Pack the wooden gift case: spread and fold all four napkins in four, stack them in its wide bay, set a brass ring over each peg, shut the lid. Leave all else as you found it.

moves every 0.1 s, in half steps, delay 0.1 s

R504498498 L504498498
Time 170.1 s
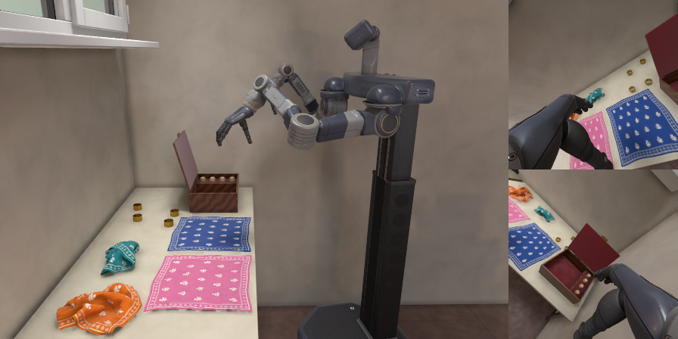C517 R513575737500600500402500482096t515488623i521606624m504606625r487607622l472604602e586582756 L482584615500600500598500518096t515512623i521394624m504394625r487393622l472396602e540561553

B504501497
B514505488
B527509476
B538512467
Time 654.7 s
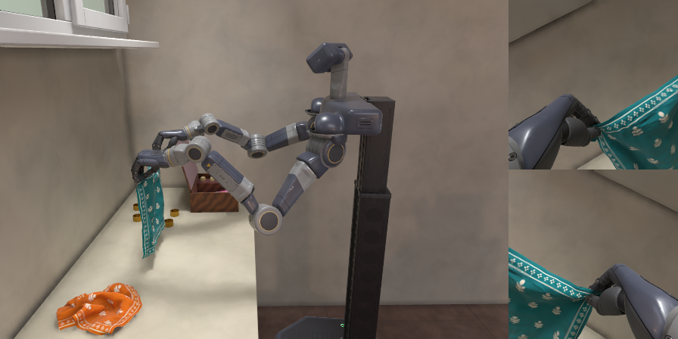C517 R408598616451583473416447490000t516546623i523553626m505549626r488547622l473549609e504605684 L409598552449583524584553495000t515458625i522447626m506453624r488453622l472451609e510627531

hold
hold
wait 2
Le502494487
Le505490475
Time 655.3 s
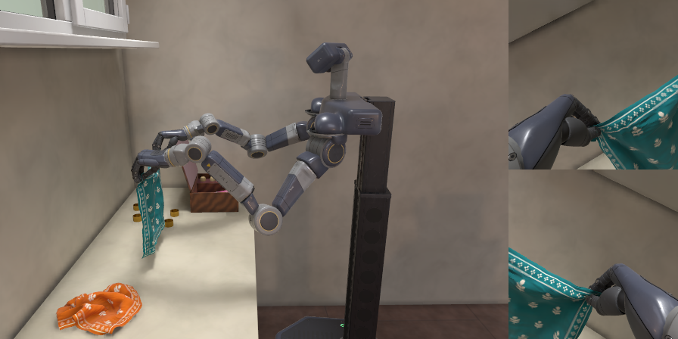C517 R408598616451583473416447490000t516546623i523553626m505549626r488547622l473549609e504605684 L409598552449583524585553495000t515458625i522447626m506453624r488453622l472451609e510626530

Le505488472
R503504501 L503504501
R504512503503502501500 L503512501498500501500
R505524504 L504522503496498500500
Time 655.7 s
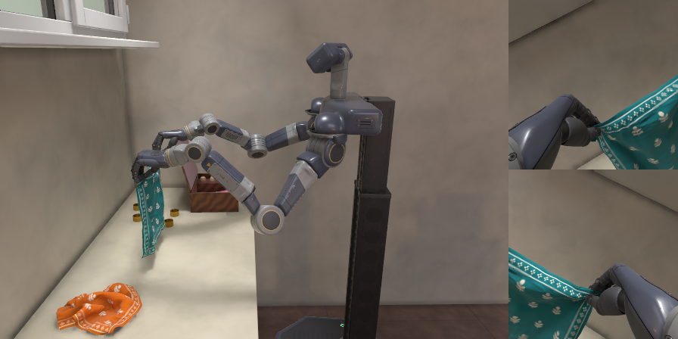C517 R408599616451583473416447490000t516546623i523553626m505549626r488547622l473549609e505606684 L409599552449583524584553495000t515458625i522447626m506453624r488453622l472451609e512626527

R505534504503504501500 L505532504
R510542506503504501500 L509540504496498500500
R518546504502502499500 L517546502
R529544503 L530542500e534530504
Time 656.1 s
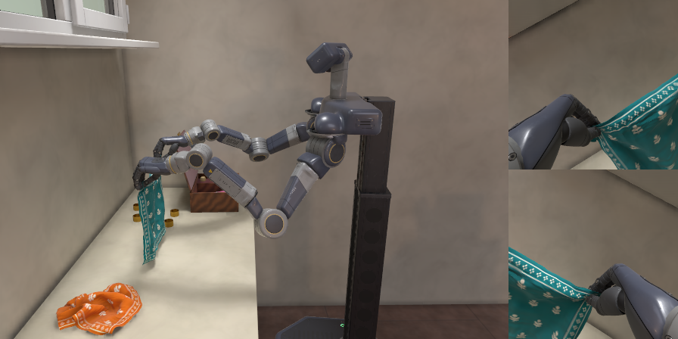C517 R409607617450583476416447491000t516546623i523553626m505549626r488547622l473549609e508612684 L410607552449583521585553495000t515458625i522447626m506453624r488453622l472451609e517631529

R539536502 L541534501e539530504
R547532502 L547530502e540532508
R547532502 L548532504
R545534503 L545534503
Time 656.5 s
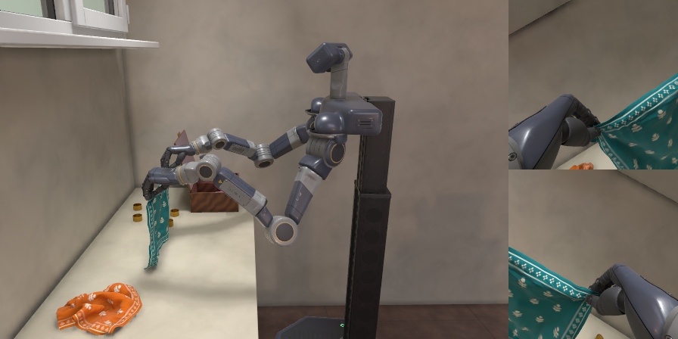C517 R417615617450583476416447491000t516546623i523553626m505549626r488547622l473549609e514620686 L419615552449583521584553495000t515458625i522447626m506453624r488453622l472451609e526639531

R545534503e529530512 L544534501
R547536502 L544534501
R546534501 L547534502
R544534501 L547534502
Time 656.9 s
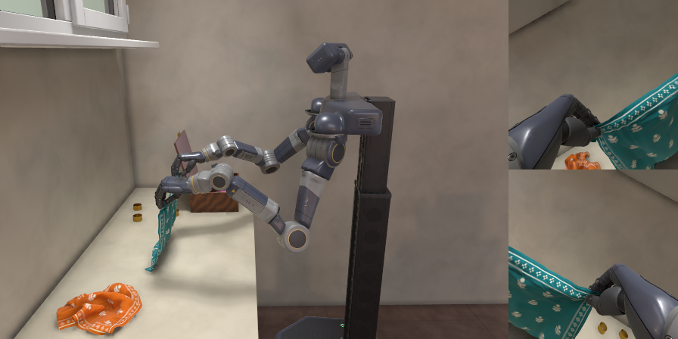C517 R427623617450583476416447491000t516546623i523553626m505549626r488547622l473549609e521628688 L428623552449583521584553495000t515458625i522447626m506453624r488453622l472451609e537645536

R544536501 L544534501
R544538501 L542536502
R542536502 L542538502
R541538501 L541538501
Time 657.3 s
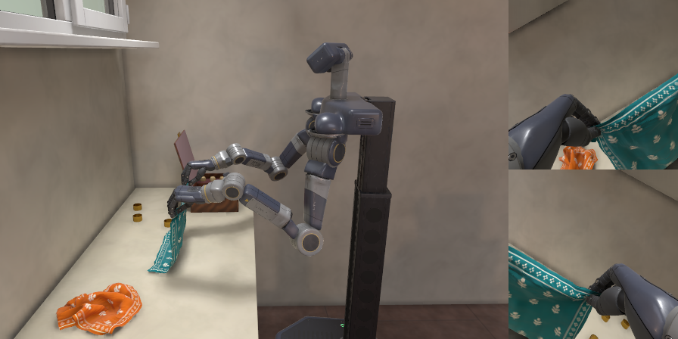C517 R437632618450583476416447491000t516546623i523553626m505549626r488547622l473549609e531636688 L438632553449583521584553495000t515458625i522447626m506453624r488453622l472451609e548650544

R541538501e545528499 L541538501
R541540501e546526498 L541538501
R540538503e551528493 L539538502
R542538502e555530489 L540538503
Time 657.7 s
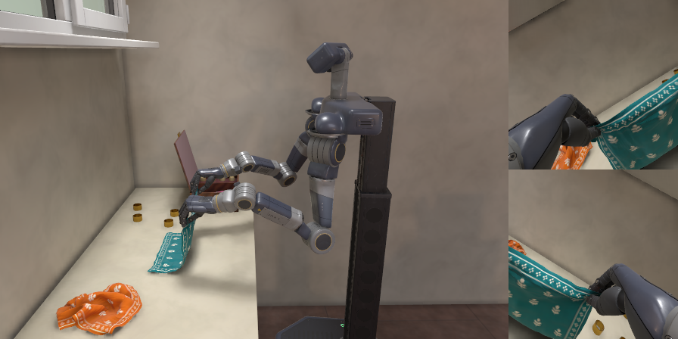C517 R444640618450583476416447491000t516546623i523553626m505549626r488547622l473549609e542643687 L446640553449583521584553495000t515458625i522447626m506453624r488453622l472451609e559653554

R541538501502500499500e558528485 L542538502
R541540501e562526480 L541538501
R541540501e569524477 L540538499
R539540502e574524469 L541538501
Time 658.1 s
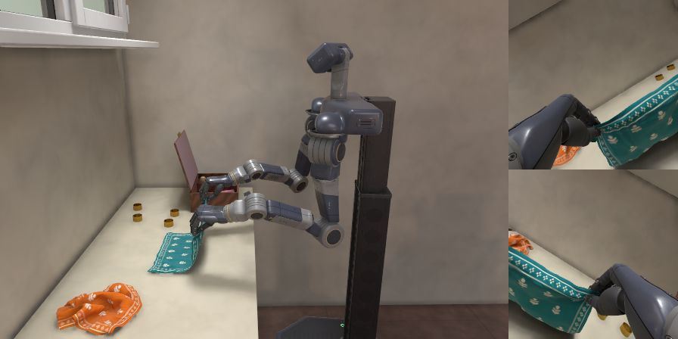C517 R453649618450584477416447490000t516546623i523553626m505549626r488547622l473549609e556649683 L454648553449583521584553495000t515458625i522447626m506453624r488453622l472451609e568652566

R542540502e583522456 L541538501
R542540502502500499500e601522414 L537536501
R531526499500500500500 L532530501
R525518496 L530526500
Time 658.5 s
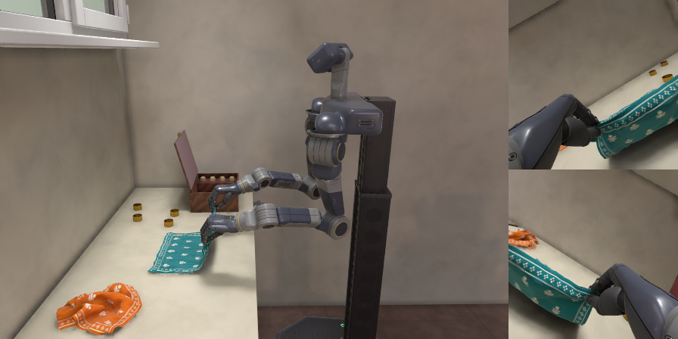C517 R462657618451584477415447491000t516546623i523553626m505549626r488547622l473549609e577653664 L463657554449583521584553495000t515458625i522447626m506453624r488453622l472451609e575649577

R529526498 L531530499
R538538500 L537536501
R543540504 L539538502
R543540504 L542536502
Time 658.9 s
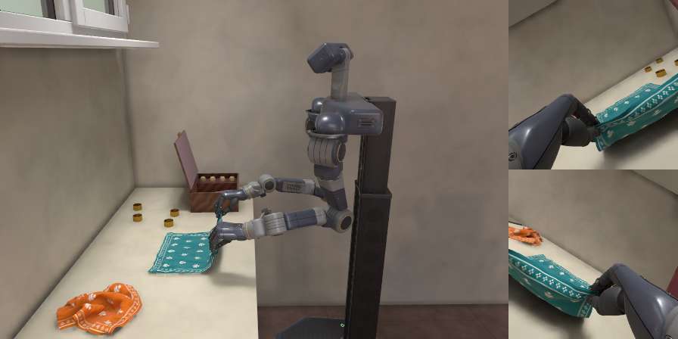C517 R468663618450584477416447491000t516546623i523553626m505549626r488547622l473549609e591649649 L470664553449583521584553495000t515458625i522447626m506453624r488453622l472451609e579646584

R542538502 L542538502e514480538
R543538500 L541538501
R541534501 L538532500
R538530503 L537528501
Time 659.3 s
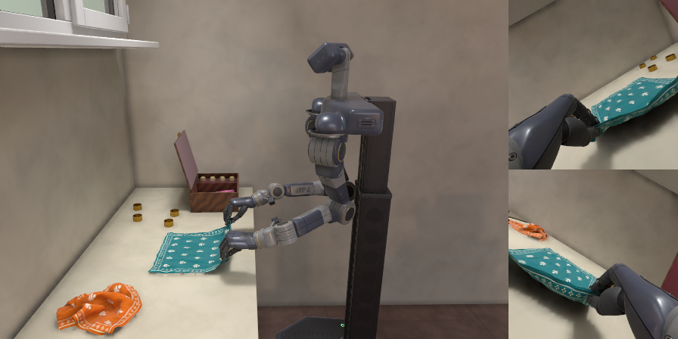C517 R477672618450584477416447490000t516546623i523553626m505549626r488547622l473549609e601645648 L478672554449583521584553495000t515458625i522447626m506453624r488453622l472451609e582642591

R529522503 L530522502
R521514500 L522514502
R512506501 L512508501
R504502500
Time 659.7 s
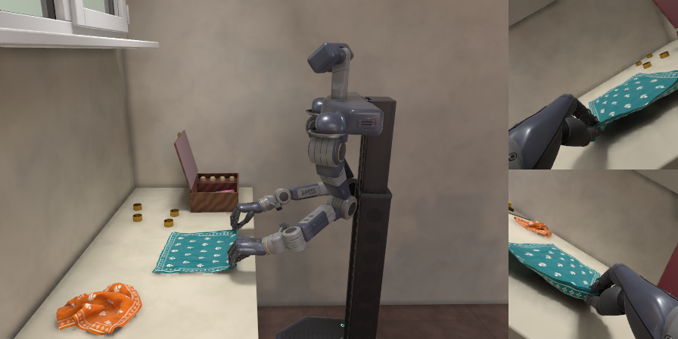C517 R483676619450584477416447490000t516546623i523553626m505549626r488547622l473549609e606643649 L484676554449583521584553495000t515458625i522447626m506453624r488453622l472451609e584640594

L502500499
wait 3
L501498502
hold
R501498502 L502500504
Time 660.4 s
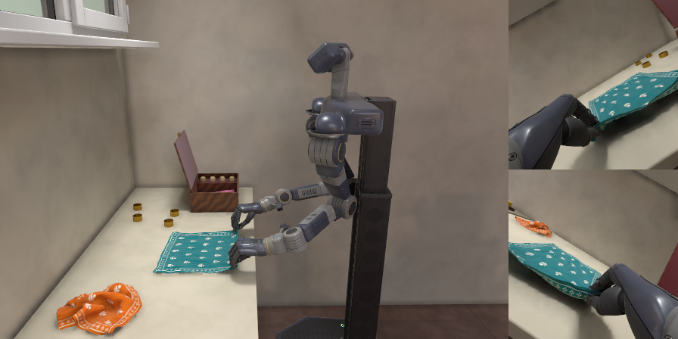C517 R483676619451584477415447490000t516546623i523553626m505549626r488547622l473549609e605643649 L484676554449583521585553495000t515458625i522447626m506453624r488453622l472451609e584640594

L501500502
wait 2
Ri496476488
Rt503526485i496481491m499494496r499505500l498504501 Lt504470484i498519492m499504497r499495501l499495501
Rt500500497i499501499m499510499r499513501l497514501 Lt501495495i499499498m499488500r500489501l498484502
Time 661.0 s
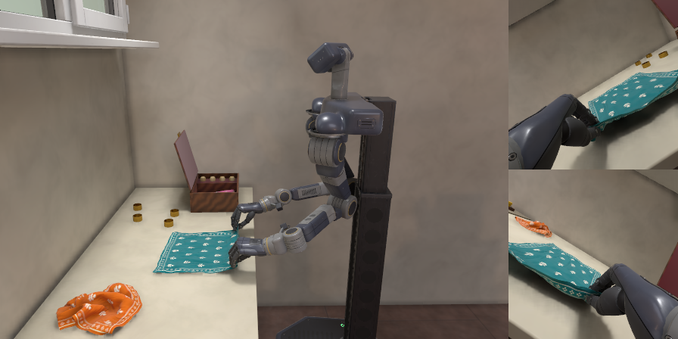C517 R482676619450584477415447490000t516546623i523553626m505550625r488547622l473550610e605643650 L484676554449583521585553495000t515458625i521447626m505453624r487452622l472450609e584640594

Rt499478501i500518500m499518500r499523500l499525500 Lt500519500i500482499m499479502r500477502l499477501
Rt499472502i499520500m500524501r499525501l501523499 Lt501525501i501480500m499475502r500476501l501478499
Rt500471502i498522498m500519500r501516499 Lt500526502i501480499m499481501r500484499
Rt500487501i498509499m500509500 Lt500512500i500491499r500493498l501493499
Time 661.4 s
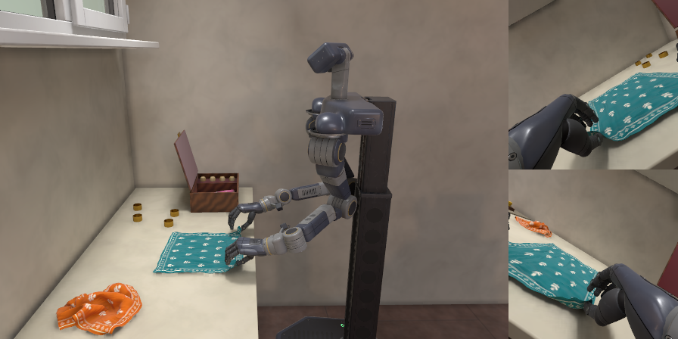C517 R482676619450584477415447490035t515522624i523572626m504572626r486573623l472575610e605643650 L484676554449583521585553495035t515478625i521428626m504429626r487427623l472426609e584640594

Rt500497500 Lt500503499i500498499m500497499
Lt500499500
Ri500499500
hold
hold
Lm500500501
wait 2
R505502502 L504502500
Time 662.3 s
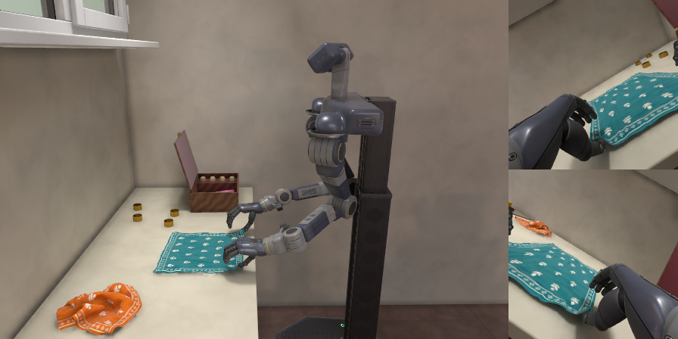C517 R482676619450584477415447490040t515519624i521575625m504575625r488575622l472576609e605643649 L484676554449583521585553495040t515481625i521426625m504425626r487426622l472423609e584640594

R509504504 L508504498
R514504509 L514502492
R518500513 L518500488
R522498516 L523498483499500498500
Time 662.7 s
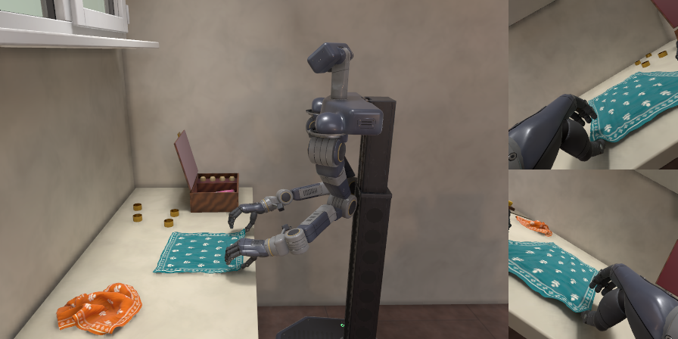C517 R485677621450584477416447490040t515519624i521575625m504575625r488575622l472576609e608642652 L487677553449583521585553495040t515481625i521426625m504426626r487426622l472423609e584640594

R524498519500500496500 L526498481500500496500
R519492524501500493500 L520494478499500494500
R513488525502502492500 L514488475498498492500
R507480521504502491500 L508478477497498490500
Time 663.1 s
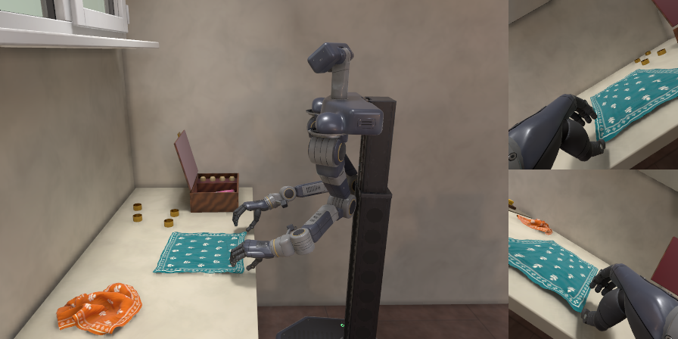C517 R489676626454586478413451491040t515519624i521575625m504575625r488575622l472576609e611641654 L491676548452586520587549495040t515481625i521426625m504426626r487426622l472423609e583640594

R503472514503502489500 L502472483496498488500
R500470509504504491500 L501472488497496490500
R499474507503504494500 L501474493498496492500
R501480506502502495500 L502478495497498495500
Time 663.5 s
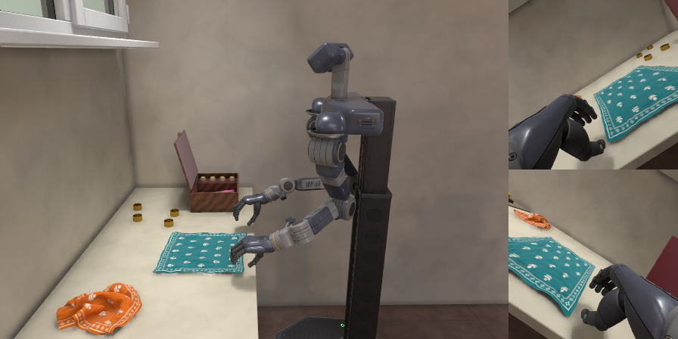C517 R489669628460590481410458491040t515519624i521575625m504575625r488575622l472576609e610640649 L491669545459590516591542496040t515481625i521426625m504426626r487426622l472423609e583641592

R502484504502502495500 L501484497498498496500
L500490500
L500496500
hold
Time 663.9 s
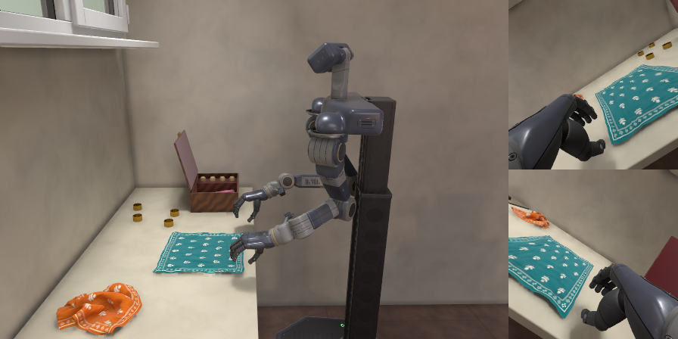C517 R490668629461590482409459492040t515519624i521575625m504575625r488575622l472576609e610640648 L491668545460590516591541496040t515481625i521426625m504426626r487426622l472423609e583642591

hold
R493494499501500497500t500494500i500506500m500506500r500506500l500507500e489504488 L494494501498500496500t500506500i500494501m500494500r500494500l500494500
R484488495502502495500e473510483 L484488504498498492500
R473480492504504491500 L471484504497498490500i500495500
R465478489505504488500r500502500 L461480507495496487500
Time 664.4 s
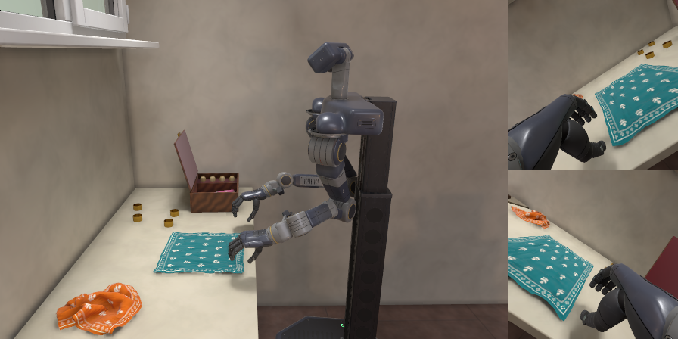C517 R486666627465592484407463492051t515514624i521580625m504580625r488580622l472583609e604643645 L488666545464592514593536497051t515486625i521420626m504420626r487420622l472417609e582643588

R459478490506506486500 L456480507494494485500
R456480490506506486500 L455480508494496485500
R460484489504504486500 L458484511495496487500
R472492490503502489500 L468492508495496491500
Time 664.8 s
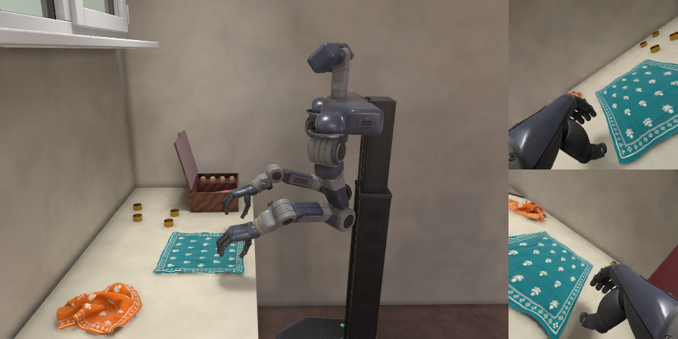C517 R478662626473596489404472495052t515513624i521580625m504581625r488581622l472583609e582652658 L480663546474596510596527498052t515487625i521420625m504420626r487420622l472417609e577649577

R482502496504502491500 L476496506497498495500
R483502498503502494500 L479496507497500495500
R480496492502502495500 L480496506496500493500
R476496490501502493500 L476498506498500492500
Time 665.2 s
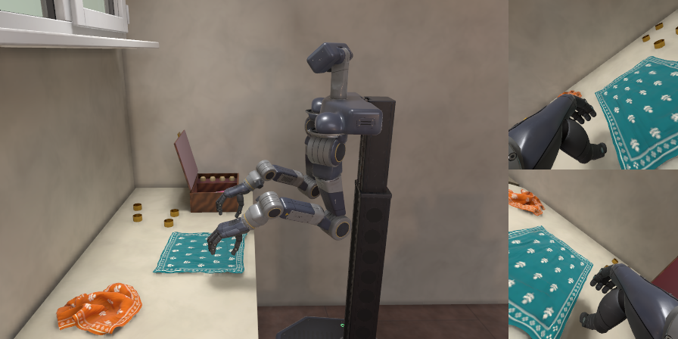C517 R473662625480598493402480496052t515513624i521581625m504581625r488581622l472583609e560650680 L473662548480598506598520499052t515487625i521420625m504420626r487420622l472417609e572651570

R461500487503504489500 L459504508497498490500
R447508485506504486500 L446510513494498485500
R441514484505504484500 L440516516494500485500
R447520485504506486500 L444522514495500487500
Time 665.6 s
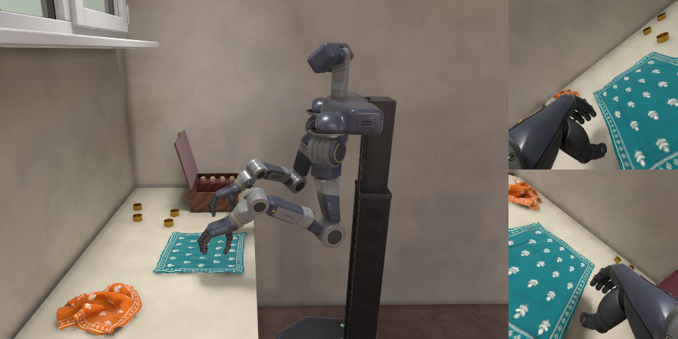C517 R464664622489599496401488498052t515513624i521581625m504581625r488581622l472583609e540643682 L464663550489599503599511499052t515487625i521420625m504420626r487420622l472417609e561653557

R457520487503504489500 L455522513496500488500
R467520488502502492500 L465520512495500491500e459494461
R476516493502502495500 L476516511497500495500
R485512497503502496500 L483512507498500496500
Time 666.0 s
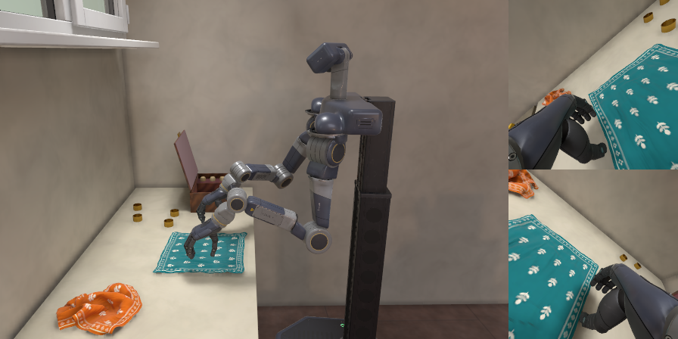C517 R455669619497600499400497501052t515513624i521581625m504581625r488581622l472583609e530638679 L455669552497600500600503499052t515487625i521420625m504420626r487420622l472417609e552652548

R493506499 L492506506
hold
L503498501
hold
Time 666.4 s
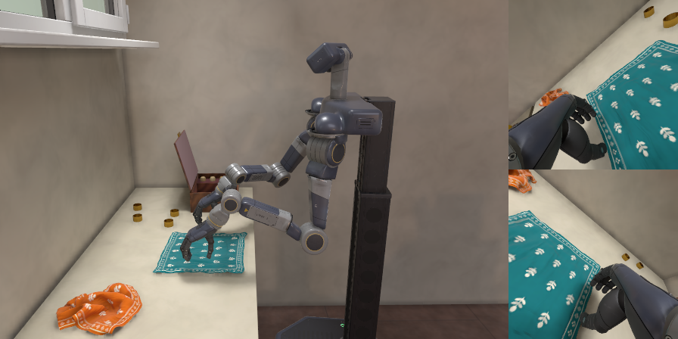C517 R453670619498600500400498501052t515513624i521581625m504581625r488581622l472583609e529638679 L453670553498600500600502499052t515487625i521420625m504420626r487420622l472417609e550651548

hold
hold
R503500501
hold
R503500501
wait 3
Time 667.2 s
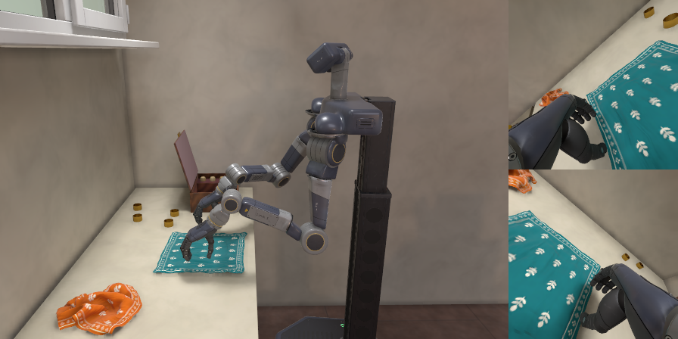C517 R453670619498600500400498501052t515513624i521581625m504581625r488581622l472583609e529638679 L453670553498600500600502499052t515487625i521420625m504420626r487420622l472417609e550651548

R501502502 L501504502
R501508502 L499508503
R499514503 L497514504
R497518504e500498504 L497518504
R497522504 L497522504
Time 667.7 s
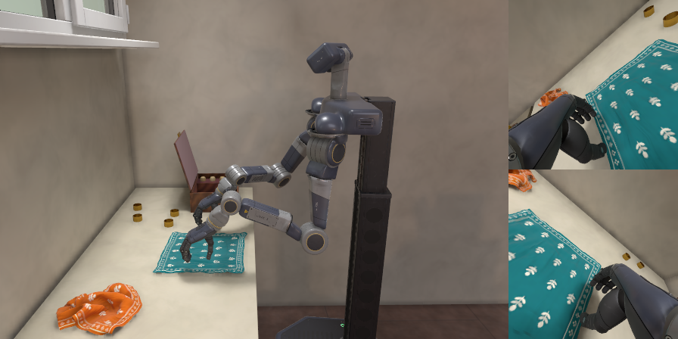C517 R453672619498600500400498501052t515513624i521581625m504581625r488581622l472583609e530638679 L452673553498600500600502499052t515487625i521420625m504420626r487420622l472417609e551651548

R497526504 L496524502
R499528503 L496526502
R501526502 L499528503
R501524502 L501524502500500500500
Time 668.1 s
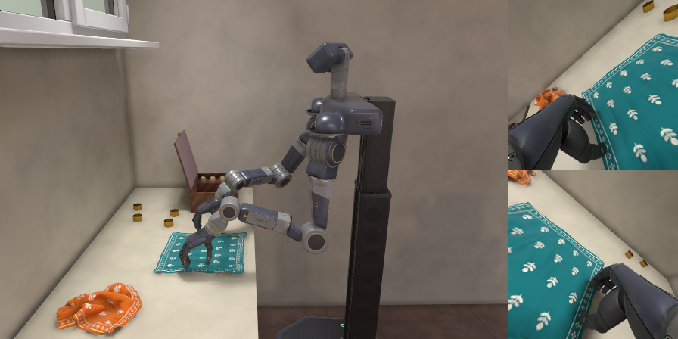C517 R452679620498600500400498501052t515513624i521581625m504581625r488581622l472583609e531639679 L451679554498600500600502499052t515487625i521420625m504420626r487420622l472417609e552652549

R501522502 L501520502
R503516501 L501516502
R503510501 L501510502
R503506501499500498500 L503506501
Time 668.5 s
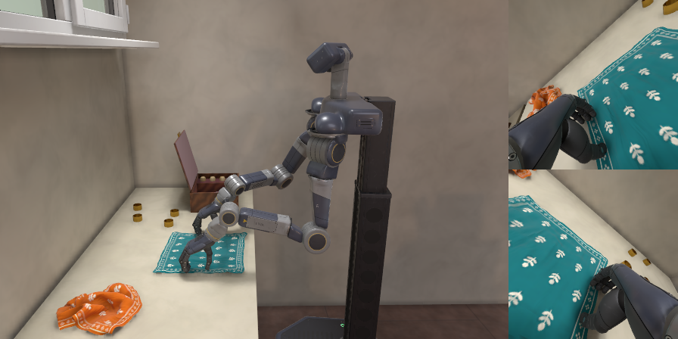C517 R452682620498600500400498501052t515513624i521581625m504581625r488581622l472583609e532640679 L451682554498600500600502499052t515487624i521420625m504420626r487420622l472417609e553652550

hold
R501506502
hold
Rt500505500i500496500m500496500r500496500l500496500 Lt500494500i500504500m500505500r500504500l501504500
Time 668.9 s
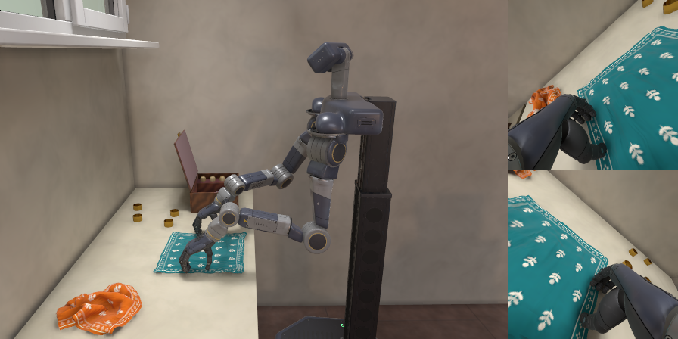C517 R452682620499600499400499501052t515513624i521580625m504580625r488581622l472583609e532640679 L451682554498600500600502499052t515487624i521420625m504420626r487420622l472417609e553652550

Ri500495500m500495500r500495500 Li500505500r500505500l500505500
Ri500495500r500495500l500496500 Li500505500m500505500r500505500l500505500
Rt500505500i500495500m500495500r500495500l501495500 Li500505500m500505500r500505500l500505500
Ri500495500m500495500r500495500 Lt500495500i500505500m500505500r500505500l500505500
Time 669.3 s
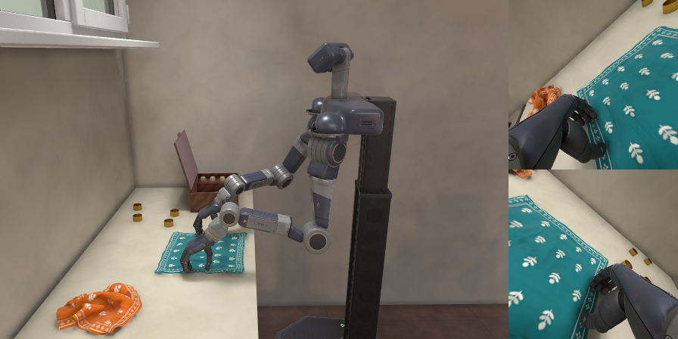C517 R452682620499600499400499501046t515514624i521575625m504575625r488575622l472578609e532640679 L451682554499600500600501499045t515485625i521425625m504425626r487425622l472423609e553652550

Rt500505500i500495500m500495500r500495500l500495500 Li500505500m500505500r500505500l500505500
Rt500501500i500495500m500495500r500495500l500496500 Lt500499500i500505500m500505500r500505500l500505500
Ri500495500m500495500r500495500l500496500 Li500505500m500505500r500505500l500505500
Ri500495500m500495500r500495500l500495500 Li500505500m500506500r500505500l500505500
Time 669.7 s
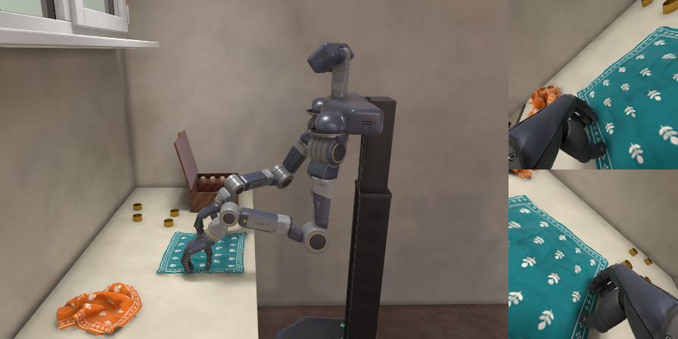C517 R452682620499600499400499501040t515514624i521569625m504569625r488569622l473573609e532639678 L451682554499600500600501499040t515486625i521432625m504431626r487432622l472429609e552652550

Rt500501500i500495500m500495500r500495500l500495500 Li500505500m500506500r500505500l500505500
Ri500495500m500495500r500495500l500495500 Li500505500m500505500r500505500l500505500
Ri500495500m500495500r500495500l500495500 Li500505500m500505500r500505500l500505500
Ri500495500m500495500r500495500l500495500 Li500505500m500505500r500505500l500505500
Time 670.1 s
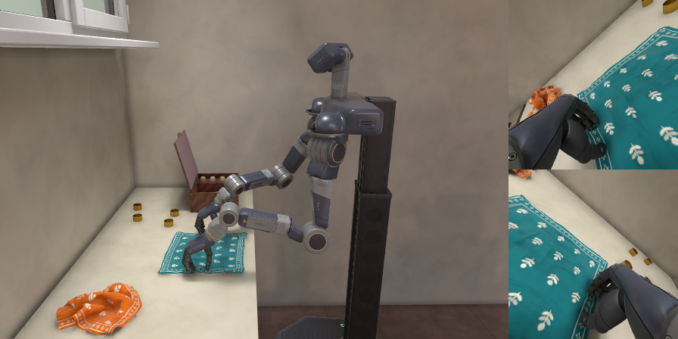C517 R452682620499600499400499501034t515514624i521563625m504563625r488563622l472566609e532640679 L451682554499600500600501499034t515486625i521438625m504437625r487438622l472436609e552652550

Ri500495500m500495500r500495500l500495500 Li500505500m500505500r500505500l500505500
Ri500494500m500495500r500495500l500494500 Li500505500m500505500r500506500l501505500
Ri500494500m500495500r500495500l500494500 Li500506500m500505500r500506500l501505500
Ri500494500m500495500r500495500l500494500 Li500506500m500505500r500506500l500505500
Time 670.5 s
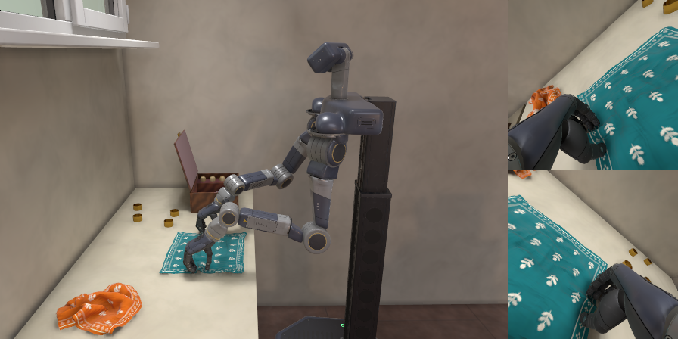C517 R452682620499600499400499501028t515514624i521556626m504557625r488556622l472559609e532640679 L451682554498600500600502499027t515486625i521444626m504444626r487445622l473442609e552652550

Ri500494500m500495500r500495500l500494500 Li500506500m500506500r500506500l500505500
Ri500493499m500495500r500495500l500494500 Li500507499m500506500r500506500l500505500
Ri500493498m500495500r500495500l500494500 Li500507498m500506500r500505500l500505500
Rm500495500r500495500l501495500 Lt501486499i500506498m500502499l500505500
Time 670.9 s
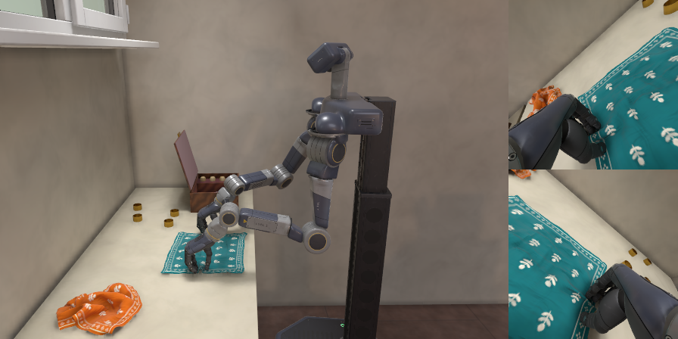C517 R452682620499600499400499501020t515515624i521549625m504551625r488550622l472552610e532640679 L451682554498600500600502499019t515485625i521451625m504451625r487451622l472448609e553652550

Rt500507500i500499500m500499500 Lt502470494i499512495m501505497
Rt501522497i499494498m501497498 Lt504456486i498517492m501508495
Rt503537490i498485493m501493496 L500504500t505458483i497519490m501511495
Rt505546482i497479488m501489494 Lm501511495
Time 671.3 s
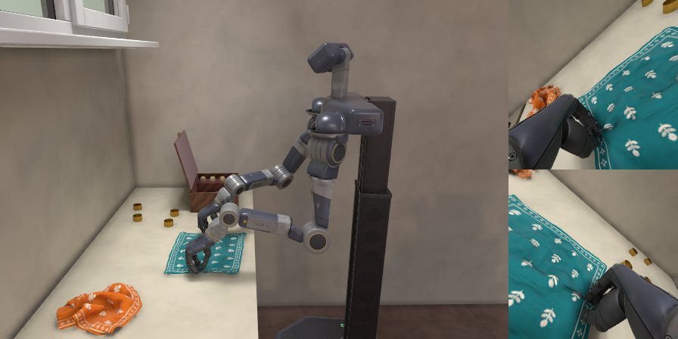C517 R452683620499600499400499501000t516530623i520544623m505547624r488547622l473549610e532640679 L451683554499600500600501499000t515468623i521456624m505455623r487453622l472451609e553652550

Rt504535484i498482490m501489495 Lt505465484
Lt505464483
Rt504535484
Rt504536483 Lt505464483i497519489m502508495
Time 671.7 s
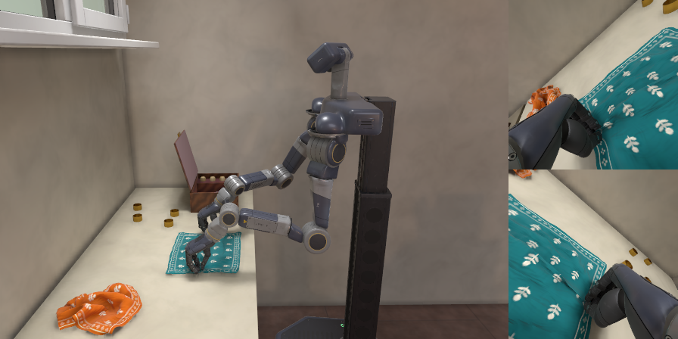C517 R452683620499600499400499501000t516533623i521545624m504543623r488547622l473549610e532640679 L451683554498600500600502499000t515467623i521455624m503456624r487453622l472451609e553652550

hold
hold
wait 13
R501496502501500502500 L502494499
R501486502 L500486500501500502500
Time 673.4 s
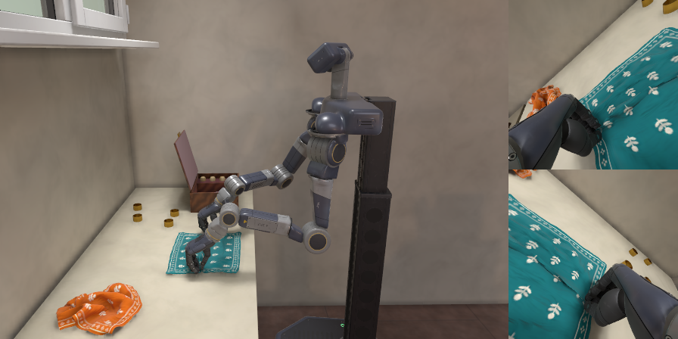C517 R452683620499600500400499501000t516533623i521546624m504543623r488547622l473549610e532640679 L451683554498600500600502499000t515466623i521453624m503455624r487453622l472451609e553652550

R501474502500500504500 L500472500500500504500
R499460503499500507500t504535483 L500460500499500507500
R496452502500500509500 L499452498500500509500
R494448501500500509500e486488508 L497448499500500509500
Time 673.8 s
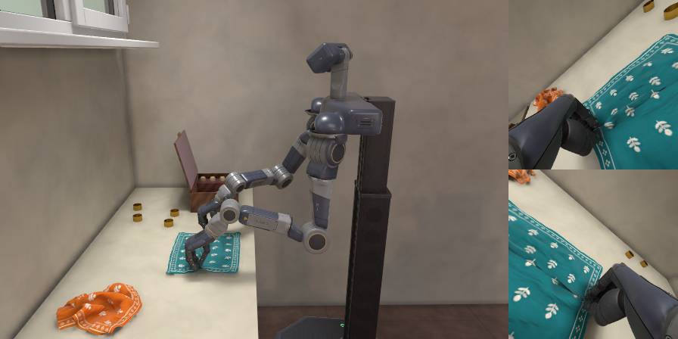C517 R451676620495600500400495501000t516534623i521546624m504542623r488547622l473549610e532639679 L450676554495600500600505499000t516465623i521453625m503455624r487453622l472451609e552652550

R491448500500500509500e484486508 L493448499500498509500
R488450502501500511500e485488506 L488450499500498509500
R485450501499498512500 L487450500501500511500
R482450500499498512500 L485450501499500512500
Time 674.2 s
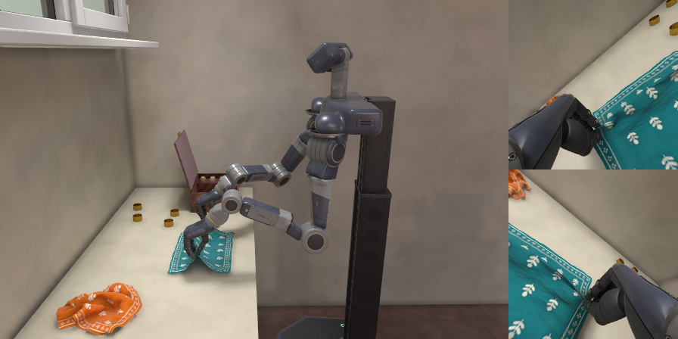C517 R448665620487599500401487501000t516534623i521547624m504542623r488547622l473549610e529637681 L448665554488599500599512500000t516465623i521453625m503455624r487453622l472451609e549651548

R480452501501498511500 L482452500499498512500
R478452501501500511500 L479452500499498512500
R476454502499500512500 L479454500501498511500
R475454500499498512500 L479454500501500511500
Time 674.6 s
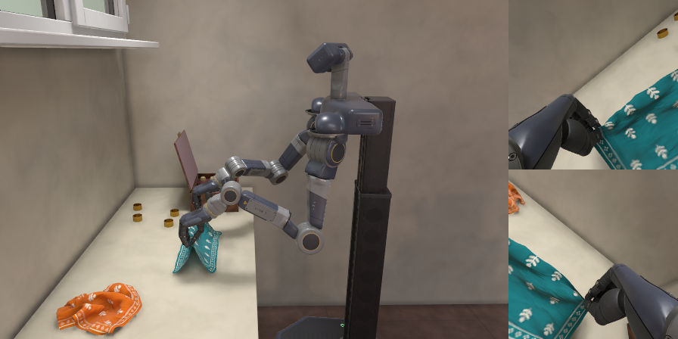C517 R442654620478598500402478500000t516535623i521547624m504542623r488547622l473549610e525634681 L442653553478598500598522501000t516465623i521453625m503455624r487453622l472451609e545650545

R475456500498498510500 L477456499499500512500
R473456501498500510500 L475456500499498512500
R471458502501500511500e477476503 L473458501501498511500
R470458500501498511500 L472458499500500509500
